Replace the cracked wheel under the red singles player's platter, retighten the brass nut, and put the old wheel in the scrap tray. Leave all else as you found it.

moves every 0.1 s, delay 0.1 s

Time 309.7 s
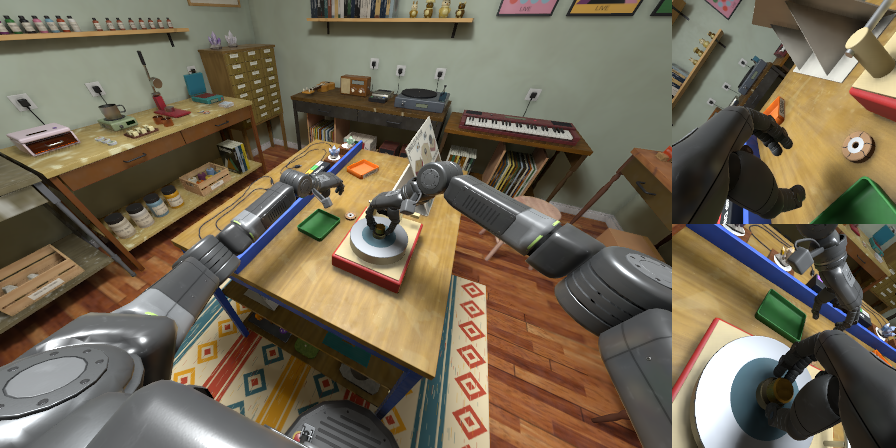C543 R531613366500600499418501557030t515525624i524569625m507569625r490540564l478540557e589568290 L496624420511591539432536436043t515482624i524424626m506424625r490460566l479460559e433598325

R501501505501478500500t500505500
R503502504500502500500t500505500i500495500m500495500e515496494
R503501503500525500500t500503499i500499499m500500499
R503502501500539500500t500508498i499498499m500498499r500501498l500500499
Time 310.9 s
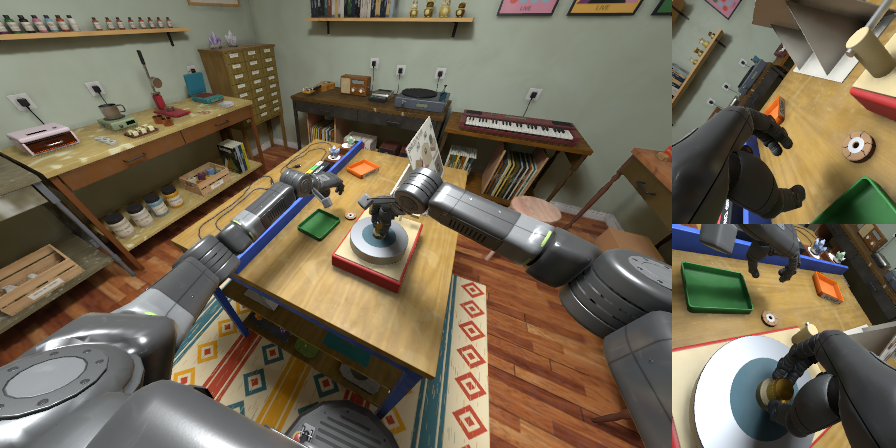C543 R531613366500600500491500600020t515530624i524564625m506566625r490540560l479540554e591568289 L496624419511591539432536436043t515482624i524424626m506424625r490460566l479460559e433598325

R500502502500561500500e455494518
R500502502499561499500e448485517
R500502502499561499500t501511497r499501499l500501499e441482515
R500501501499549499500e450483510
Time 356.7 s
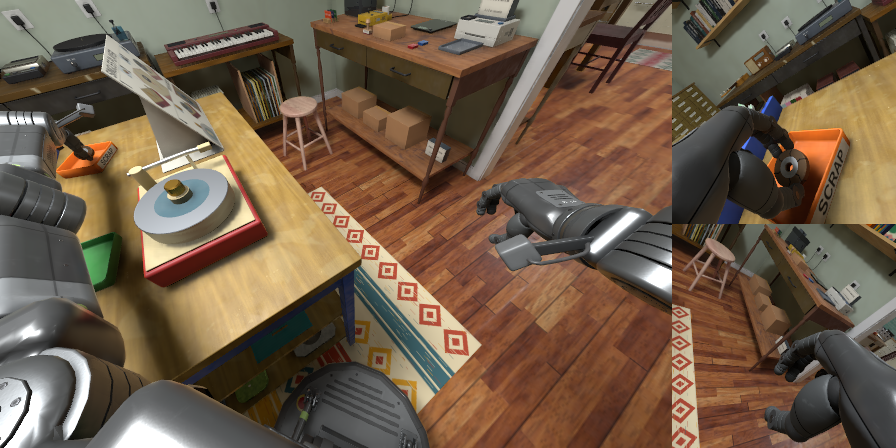C553 R560582308504595530501470595036t515521624i524572625m506573625r490540566l479539560e619580237 L307585391471590531571542444037t515480624i524427625m506427625r490457556l478458551e384555302

L494505504
L493507504
L493508504
L495508505
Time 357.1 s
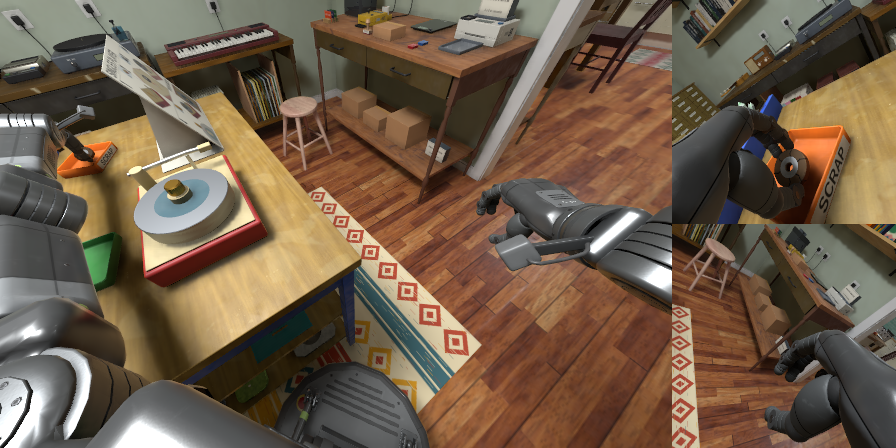C553 R560582308504595530501470595036t515521624i524572625m506573625r490540566l479539560e619580237 L306586391471590531571542444037t515480624i524427625m506427625r490457556l478458551e384556302

L495509505
L495509505
L496509506
L496508506
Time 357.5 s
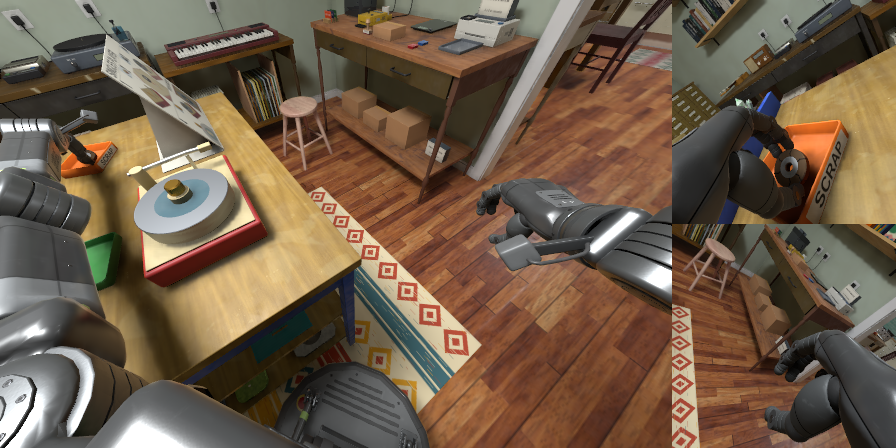C553 R560582308504595530501470595036t515521624i524572625m506573625r490540566l479539560e619580237 L306589391471590531571542444037t515480624i524427625m506427625r490457556l478458551e384557302

L496508506
L495507505
hold
L495502505500500500500
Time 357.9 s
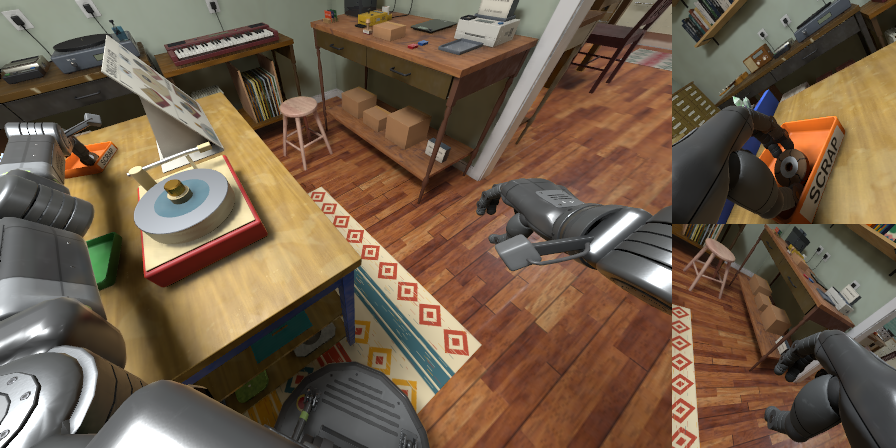C553 R560582308504595530501470595036t515521624i524572625m506573625r490540566l479539560e619580237 L306590391471590532571542444037t515479624i524427625m506427625r490457556l478458551e384558302

hold
hold
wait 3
Lt500489498i499506499m501505498
Lt500496500i499502500m500502500
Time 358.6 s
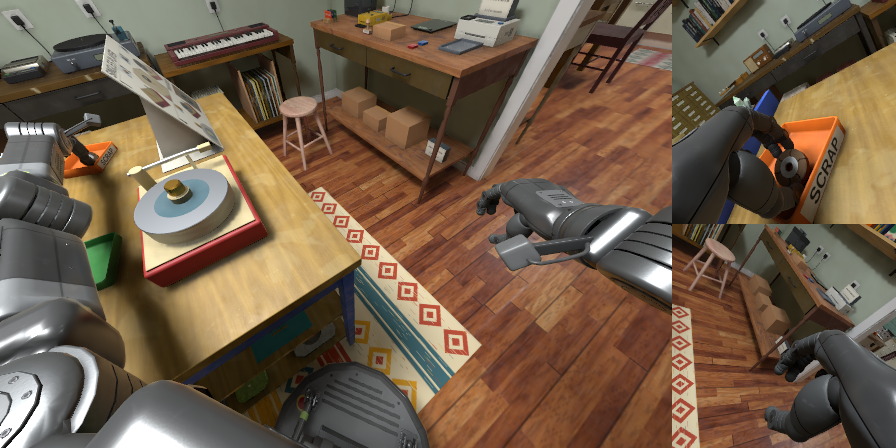C553 R560582308504595530501470595036t515521624i524572625m506573625r490540566l479539560e619580237 L306590391471590532571542444037t515480624i524427625m506427625r490457556l478458551e384558301

Lt500501500i500499500m499500500
Lt500501500i500499500m499499500
Lt500502500i500498500m500498500
Lt500502500i500498500m500498500
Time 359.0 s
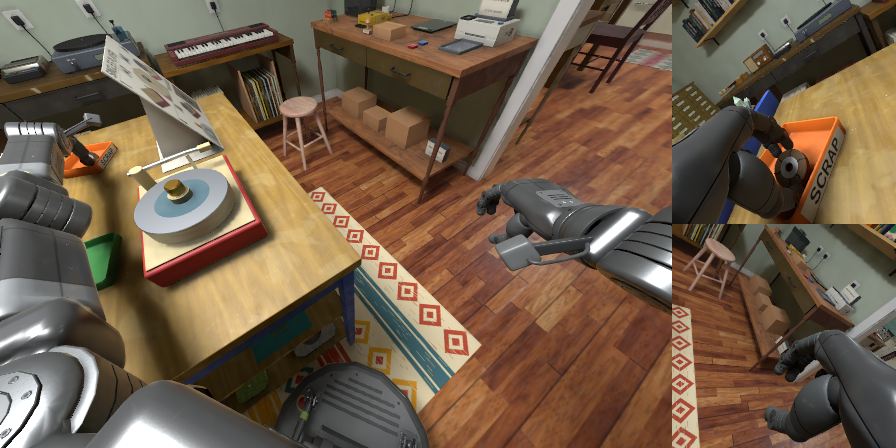C553 R560582308504595530501470595036t515521624i524572625m506573625r490540566l479539560e619580237 L306590391471590532571543444040t515481624i524426625m505426625r490457556l478458551e384558302

Lt500504500i500497500m500497500
Lt500505500
Lt500505500
Lt500505500
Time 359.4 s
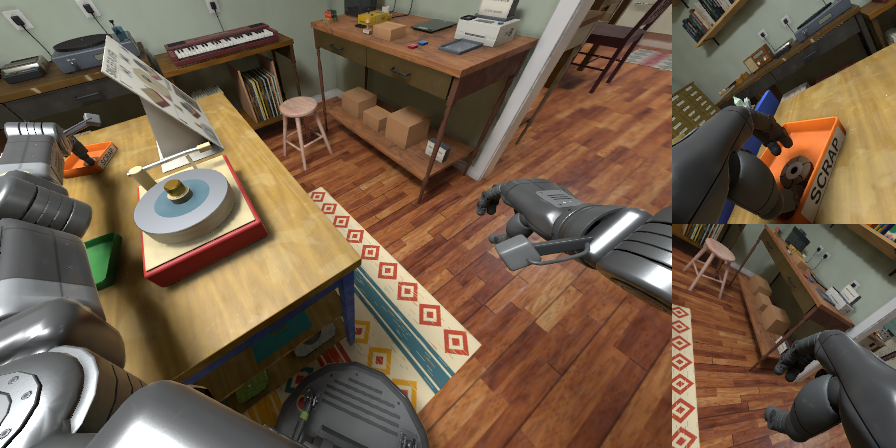C553 R560582308504595530501470595036t515521624i524572625m506573625r490540566l479539560e619580237 L306590391471590532571542444045t515483624i524423626m505423625r490457556l478458551e384558302

hold
Lt500505500
hold
L495497506
L495489506
L495480506t500501500i500499500r500500501l500500501
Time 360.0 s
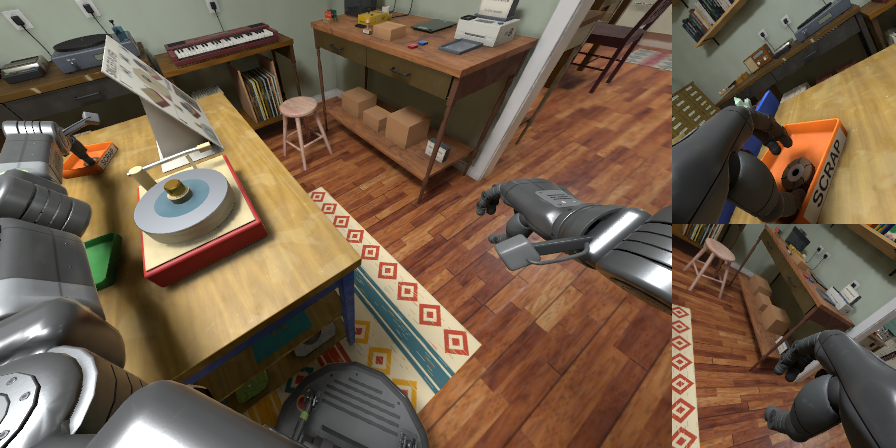C553 R560582308504595530501470595036t515521624i524572625m506573625r490540566l479539560e619580237 L306589391471590532571542444050t515487624i524422626m505422625r490457556l478458551e384557302

L495476505t500498500m501500500r500500503l501502503
L497474503499500500500t500497500r500501503l500501503
L500474499m501499500r500502506l501502505
L506472492499500499500r500501504l500500503
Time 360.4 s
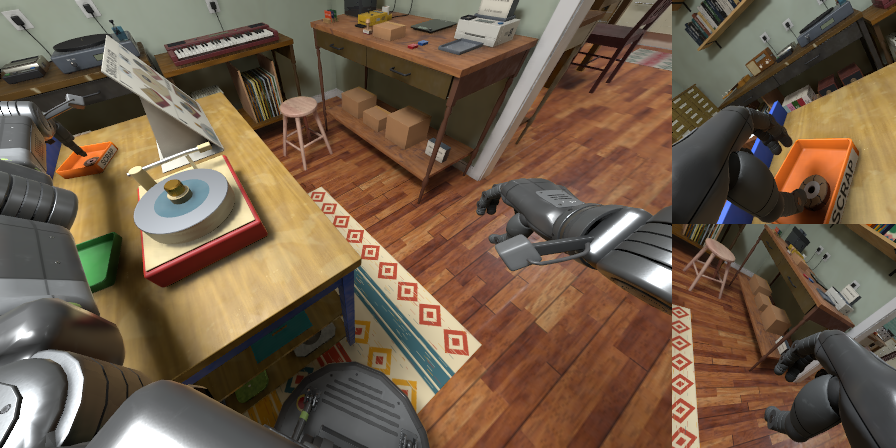C553 R560582308504595530501470595036t515521624i524572625m506573625r490540566l479539560e619580237 L306578390471591531571542444049t515486624i524422625m506422625r490458559l478460554e383553301

L512471484r500500504l500500503
L514475483r500500502l500500502
L511482487r500500502
L506491495r500500502l501500501
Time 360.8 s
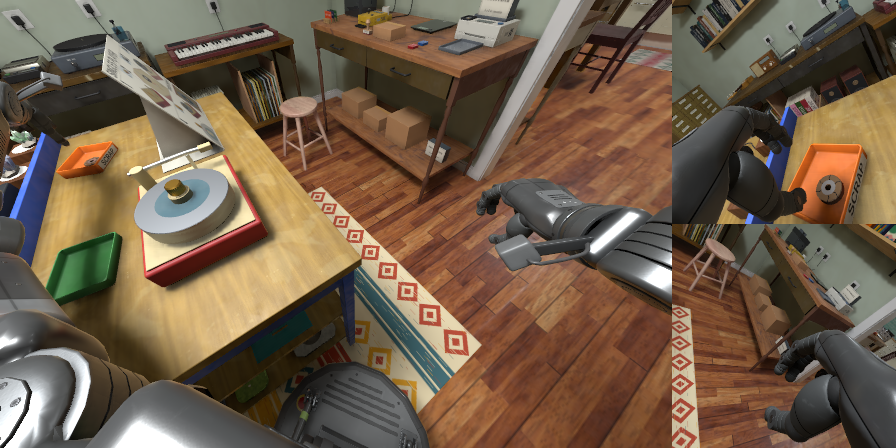C553 R560582308504595530501470595036t515521624i524572625m506573625r490540566l479539560e619580237 L311567384471591531572542444048t515485624i524422625m506421625r490459564l478460558e373553288

L502498500l501500501
Lr500501501
hold
hold
hold
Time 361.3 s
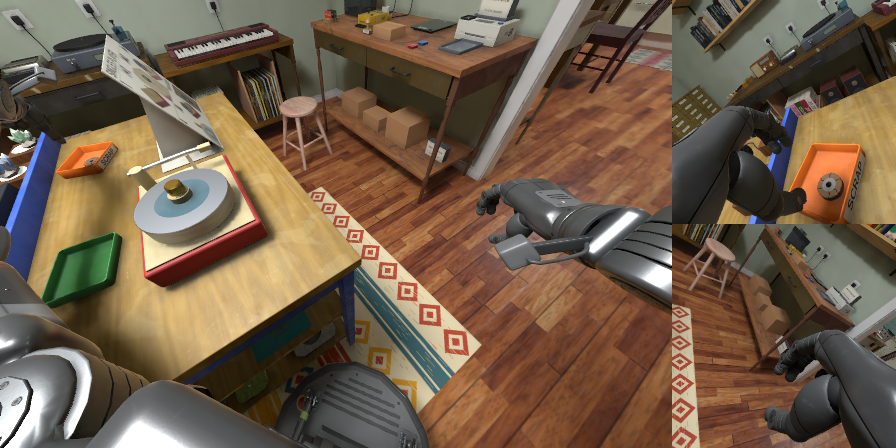C553 R560582308504595530501470595036t515521624i524572625m506573625r490540566l479539560e619580237 L313565383472591531572541444048t515485624i524422625m506421625r490460566l479460559e371552285

hold
L496502503
hold
L497503503
hold
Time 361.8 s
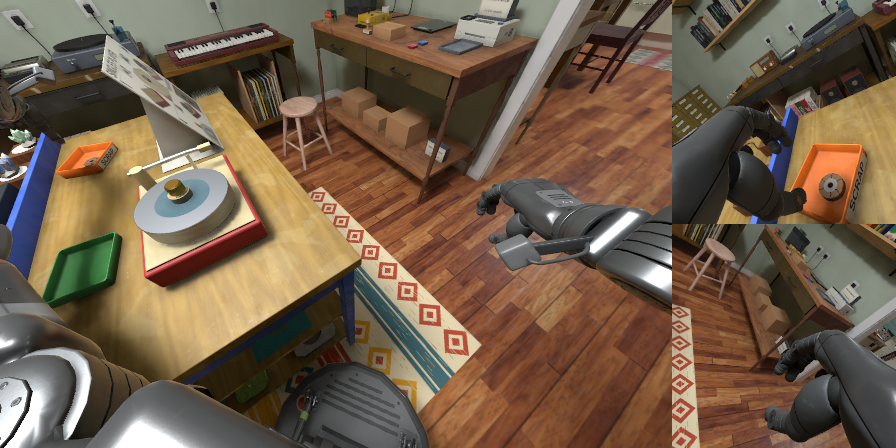C553 R560582308504595530501470595036t515521624i524572625m506573625r490540566l479539560e619580237 L312565383472591531572541444048t515485624i524422625m506421625r490460566l479460559e372552285

hold
L498502502
hold
hold
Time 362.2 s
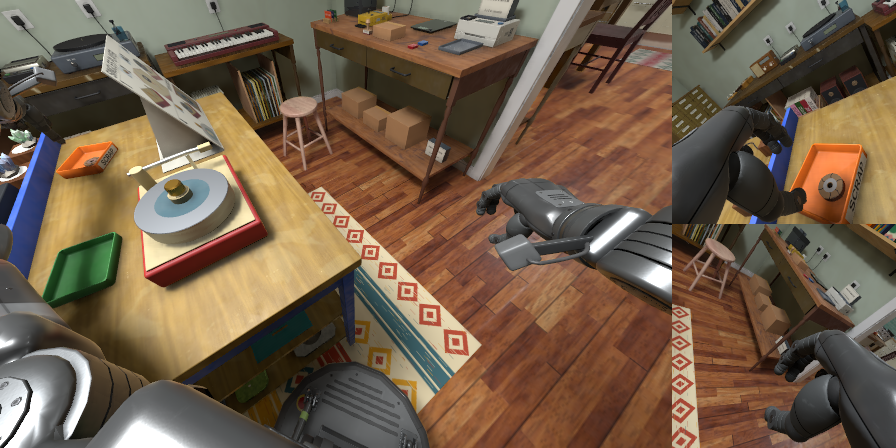C553 R560582308504595530501470595036t515521624i524572625m506573625r490540566l479539560e619580237 L312565383472591531572541444048t515485624i524422625m506421625r490460566l479460559e372552285

hold
hold
hold
hold
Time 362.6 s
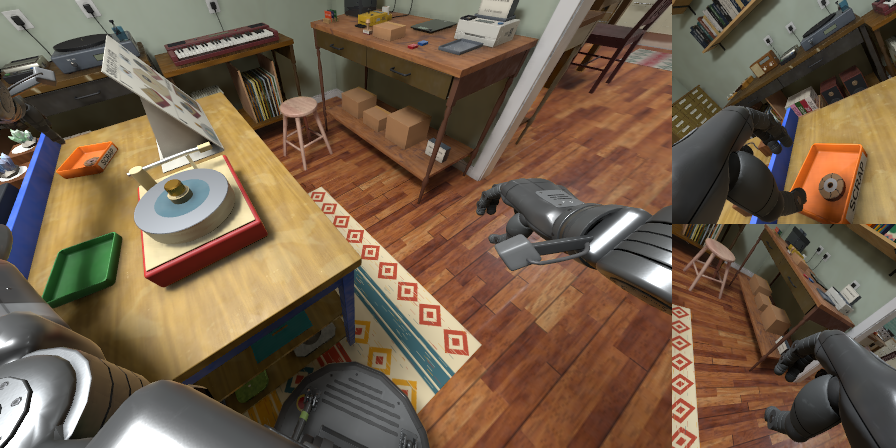C553 R560582308504595530501470595036t515521624i524572625m506573625r490540566l479539560e619580237 L312565383472591531572541444048t515485624i524422625m506421625r490460566l479460559e371552285

done
